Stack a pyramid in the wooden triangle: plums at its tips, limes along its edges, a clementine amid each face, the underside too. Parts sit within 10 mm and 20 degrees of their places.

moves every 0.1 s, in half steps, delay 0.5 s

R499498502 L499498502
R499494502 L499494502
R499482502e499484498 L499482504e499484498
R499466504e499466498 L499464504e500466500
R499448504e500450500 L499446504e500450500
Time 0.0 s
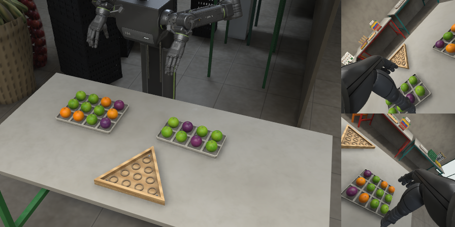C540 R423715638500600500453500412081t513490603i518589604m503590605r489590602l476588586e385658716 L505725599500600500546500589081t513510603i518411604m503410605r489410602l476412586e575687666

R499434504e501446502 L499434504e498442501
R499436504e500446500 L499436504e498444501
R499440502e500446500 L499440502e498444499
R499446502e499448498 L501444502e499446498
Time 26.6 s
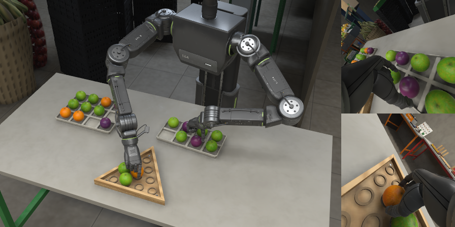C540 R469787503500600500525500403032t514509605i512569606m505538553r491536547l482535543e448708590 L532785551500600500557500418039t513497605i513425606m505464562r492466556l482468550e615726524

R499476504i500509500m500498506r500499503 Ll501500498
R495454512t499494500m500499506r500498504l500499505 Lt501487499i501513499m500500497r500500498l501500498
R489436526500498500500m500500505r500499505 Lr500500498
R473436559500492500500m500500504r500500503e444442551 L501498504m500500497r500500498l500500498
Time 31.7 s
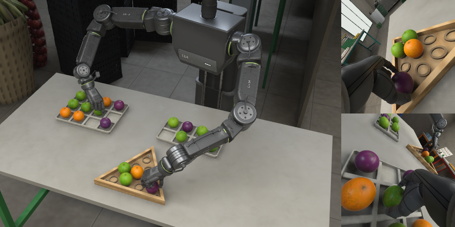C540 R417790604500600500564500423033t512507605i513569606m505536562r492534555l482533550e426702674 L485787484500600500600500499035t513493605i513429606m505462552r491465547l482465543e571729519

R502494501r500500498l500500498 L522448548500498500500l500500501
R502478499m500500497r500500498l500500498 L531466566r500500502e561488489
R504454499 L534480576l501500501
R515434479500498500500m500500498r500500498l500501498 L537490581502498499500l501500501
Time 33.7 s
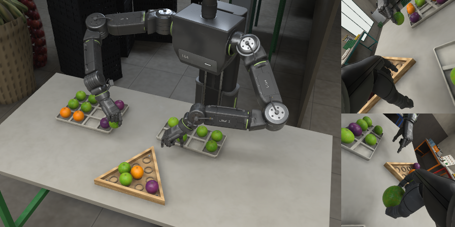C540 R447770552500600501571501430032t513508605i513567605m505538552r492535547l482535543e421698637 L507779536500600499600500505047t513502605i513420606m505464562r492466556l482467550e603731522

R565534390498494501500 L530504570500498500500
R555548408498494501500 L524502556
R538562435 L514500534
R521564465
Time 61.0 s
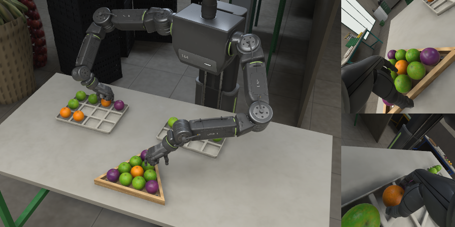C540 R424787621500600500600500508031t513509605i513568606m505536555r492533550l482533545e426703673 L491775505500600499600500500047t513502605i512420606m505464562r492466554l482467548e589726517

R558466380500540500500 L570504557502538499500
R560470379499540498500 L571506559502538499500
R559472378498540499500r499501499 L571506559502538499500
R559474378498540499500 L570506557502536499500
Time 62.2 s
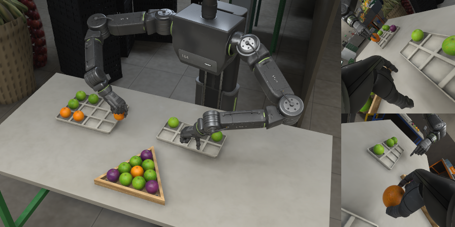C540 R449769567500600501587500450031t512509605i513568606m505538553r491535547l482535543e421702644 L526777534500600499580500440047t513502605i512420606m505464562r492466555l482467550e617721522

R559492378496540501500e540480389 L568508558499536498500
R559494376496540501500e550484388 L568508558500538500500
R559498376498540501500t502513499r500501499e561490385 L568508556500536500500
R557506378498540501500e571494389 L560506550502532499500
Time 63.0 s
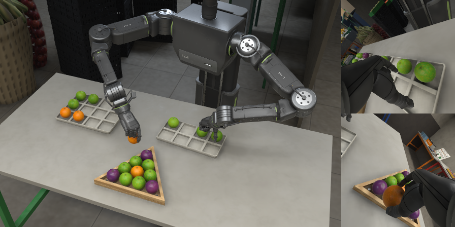C540 R468765525500600501555500417031t512509605i513568606m505538553r491535547l482535543e431698608 L549780553499600499547500412047t513502605i512420606m505464562r492466555l482467550e629716528

R505542488
R500526500
R499510502
L501498502
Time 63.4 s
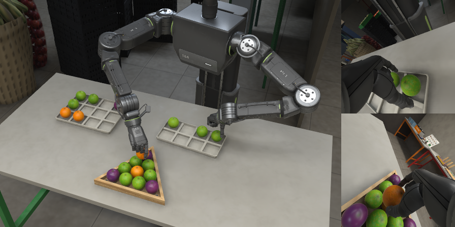C540 R476769507501600501537500407031t513509605i513568606m505538553r491536547l482535543e443700593 L556781559500600500534500406047t513502605i512420606m505464562r492466555l482467550e631715530

hold
hold
hold
hold
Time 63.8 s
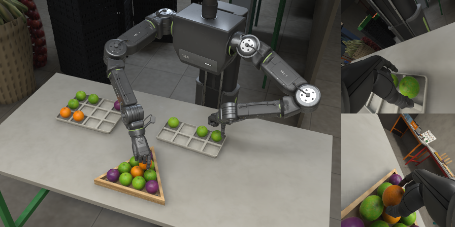C540 R478776504500600500534500406031t513509605i513568606m505538553r491536547l482535543e445704591 L556781559500600500534500406047t513502605i512420606m505464562r492466555l482467550e631715530

hold
R497498505 L497500503
hold
R497498505 L497500505
hold
R499498504
hold
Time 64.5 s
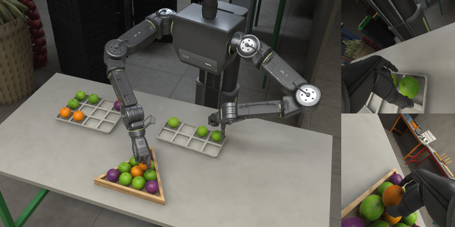C540 R478776504500600500534499406031t513509605i513568606m505538553r491536547l482535543e445704591 L556781559500600500534500406047t513502605i512420606m505464562r492466555l482467550e631715530

hold
R499502504t500507499i501493499 L499530502t499496500i500504500
R499504504t500501500i500499500 L499556502t499490500i500509500
Rt500499500i500501500 L501560502t500490500i500510500
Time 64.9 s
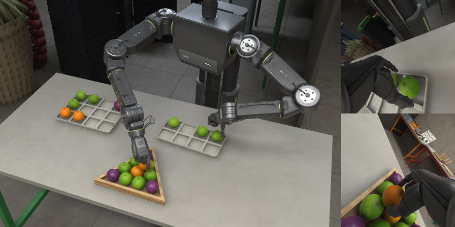C540 R477776504500600500534499406031t513509605i513568606m505538553r491536547l482535543e445704591 L556781559500600500534500406047t513502605i512420606m505464562r492466555l482467550e631715530

Rt500499500i500501500 L501540502t500490500i500510500
Rt500498500i500502500 L501518504t500501500i500499500
R499496504t500498500i500502500 Lt501498500i501503500m500500499r500500499l500500499
R499488504t500493500i500508500m500499503r500500501l500499502 Lt501492499i501508499m500500498r500500497l500500498
R499474504t500492500i500509500m500500505r500498505l500499505 Lt501489499i501511499m500500497l501500498
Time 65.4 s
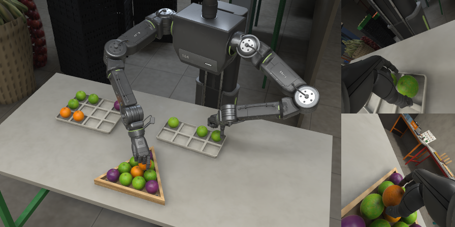C540 R477777504500600500534499406033t513508605i513569606m505538553r491536547l482535543e445704591 L556787559500600500534501406037t512495605i512427606m505464562r492466555l482467550e630718530

R494454510m500500505r500499504l500500503 Lr500500498l501500498
R484438523m500500505r500499505l500500502 Lt500486499i501513499m500500497r500500498l501500498
R458440549500496500500m500499504r500499504l500500501e453458546 L499496502r500500498l500500498
R432454575502492499500r500499504 L499488502m500500497r500500498l500500498
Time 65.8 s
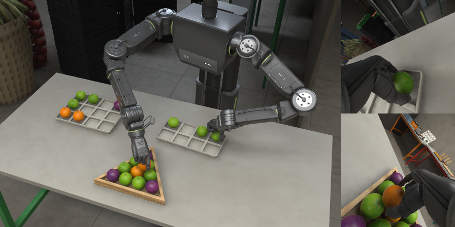C540 R477776504500600499534499406039t513504605i513574606m505537554r491536547l482534543e445704591 L556790559500600500534500406033t513493605i513431606m505464560r492466554l482467549e629719530

R414474595502490499500m500500502r500500502l500500501 L496466501
R408488603502488499500l500500501 L490444494500498500500t501487499i501513498m500500498r500500498l500499498
R407498605500488500500l500500501e440504606 L468430474500488500500
R407504605500488500500l501499502e450508603 L442426450500480500500
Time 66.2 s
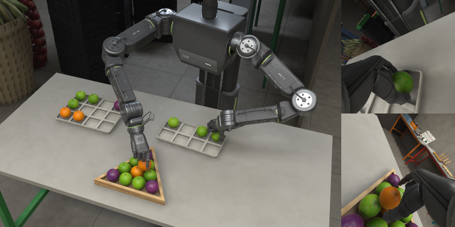C540 R475768507500600499534499406048t513498605i513580606m505537560r492534553l481534547e441698595 L556790559500600500534500406030t512491605i513432606m505464557r492466551l483467546e629719530

R407508605500488500500e459512605 L420432431500472500500m500499499r499499498l500499499e458496468
R406512603502488499500e466516603 L409442421500468500500
R406514603502488499500 L404452417500466500500
R406516603502488499500 L402458417500464500500
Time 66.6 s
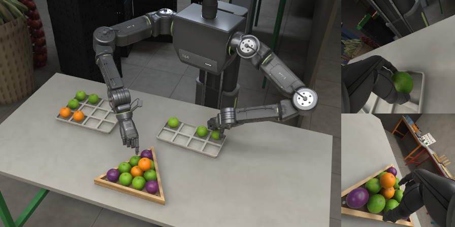C540 R462765521500600500539500408048t513498605i513580606m505537562r492534555l481534548e429696611 L555784559500600500534500406030t512491605i513433606m505464554r492466549l482467544e630717529

R409518604502488499500 L402464415498464501500
R409518604502488499500 L402466415498464501500
R408520603500490500500e498512582 L400470412498464501500
R410522600500490500500e501508570 L400474412498464501500
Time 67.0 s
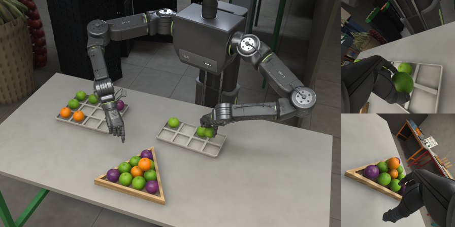C540 R446766538500600499545499411048t513498605i513580606m505537562r492534555l482533550e423698629 L542774547500600500549500413031t512491605i513433605m505463553r491465547l482466543e622717524

R410524600500490500500 L400478412498462501500
R412524600500488500500 L400482412498462501500e413498479
R412526600500488500500 L400486412499462502500e410496482
R412528600501488502500 L400488410499464502500
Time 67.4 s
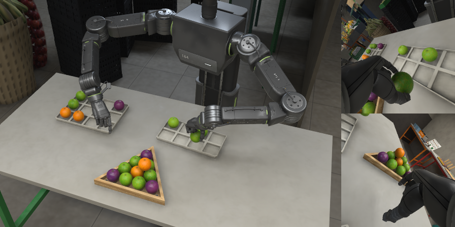C540 R428769557500600500552500415048t513498605i513580606m505537562r492534555l482533550e421702646 L523767530500600500568500426031t512491605i513433605m505463553r491465547l482465543e610719519

R412530600502488501500 L400494410498464501500
R415530597502490501500 L400502410498462501500
R427528581500492500500 L402516411496462501500
R445524563500494500500 L408532418496464501500
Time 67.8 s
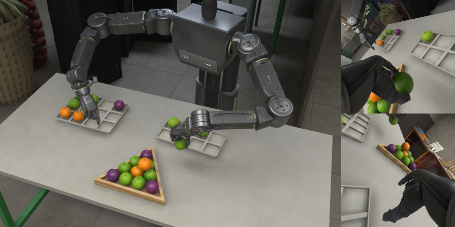C540 R415773572501600499556499417048t513498605i513580606m505537562r492534555l482533550e422703656 L508764517501600501580500440031t512491605i513433605m505463553r491465547l482465543e596719515

R468514536 L432550436496474501500
L458564460496482501500t502487499r500499499
R501498504501498502500 L484562480
R504496501 L496548493
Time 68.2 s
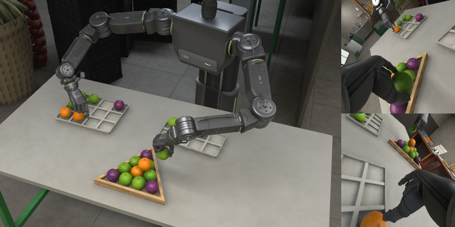C540 R399778588500600500562499421048t513498605i513580606m505537562r492534555l482533550e423706660 L491763502501600501591500459031t512491605i513433605m505463553r491465547l482465543e579719514

L504528499
hold
hold
hold
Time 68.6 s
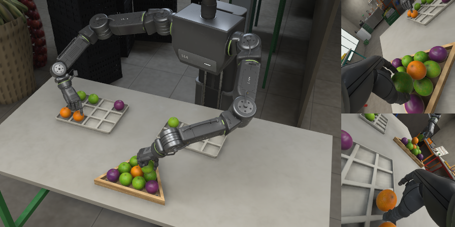C540 R393781594501600499563499423048t513498605i513580606m505537562r492534555l482533550e423707660 L479772491500600501596500473031t513491605i513433605m505463553r491464547l482465543e566722517

hold
hold
hold
R504498501 L504498501
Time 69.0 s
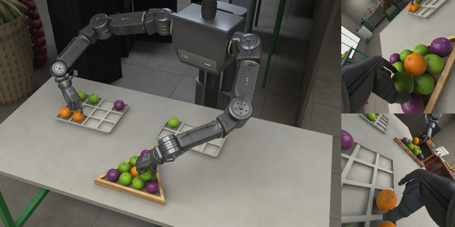C540 R394781594500600499564499423048t513498605i513580606m505537562r492534555l482533550e423707660 L479776491500600500596500473031t513491605i513433605m505463553r491464547l482465543e565723518

R506498498 L506498500
hold
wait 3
R504528501t500504500i500497500 L502502501t500492499i500507499
R504556501t500509500i500491500e500524471 L502504501t500499500i500501500
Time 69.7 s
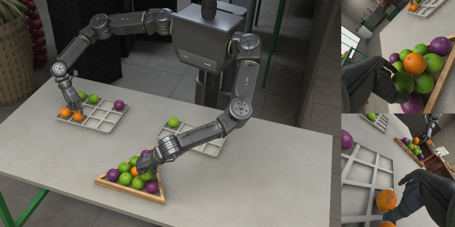C540 R394781594500600500564499423048t513498605i513580606m505537562r492534555l482533550e423707660 L479776491500600500596500474031t513491605i513433605m505463553r491464547l482465543e566723518

R504560501t500511500i500490500 Lt500501500i500499500
R502540499t500510500i500490500 Lt500501500i500499500
Rt500501500i500500499 Lt500502500i500499500
R502504501t500504500i500496500m500500499r500500499l500500499 Lt500502500i500498500
Rt500509500i500491500m500500497r500500497l500500498 L504488501t500507500i500492500m500501503r500500501l500500501
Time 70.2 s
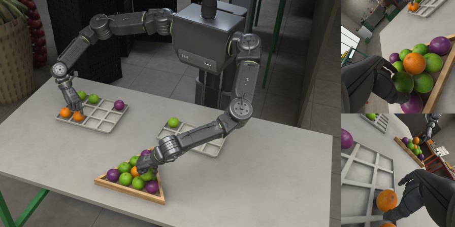C540 R394787594501600499564499423039t513504605i513574606m505537562r492534555l482533550e423709658 L479777491500600499596500473033t513492605i512432605m505463553r491464547l482465543e566724518

R502502501t501511499i501490499l501500498 L502476501t499508500i500490500m500500505r500501503l500501503e500484494
Rt501513499i501488499m500500497l501500498 L508454508500502500500m500501506r500502506l501502503e513476486
Ri501488499m500500497r500500498l501500498 L516438518500506500500t500502500m500500505r500500504l500501504
R504496501t500512499r500500498l500500498 L534442540502512499500m500500504r500500502
